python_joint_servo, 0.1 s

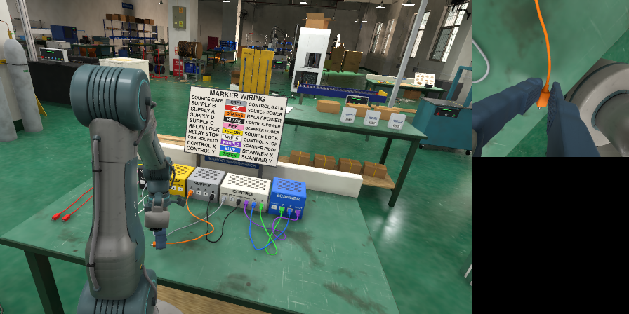R joints -2 6 136 -4 53 -99, 312 -6 859, -26 -7 -96, -93 -23 27, 14. Torso joints 44. Base. Camera -337 -197 1481, 91 -3 -41, 0 -100 8
arm.servo_j([-0.031, 0.112, 2.366, -0.071, 0.931, -1.732])
arm.gripper.move(0.014)
torso.move(0.044)
base.move(0.000, 0.000, 0.000)

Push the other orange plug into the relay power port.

arm.servo_j([0.000, 0.187, 2.214, 0.027, 1.012, -1.499])
arm.gripper.move(0.000)
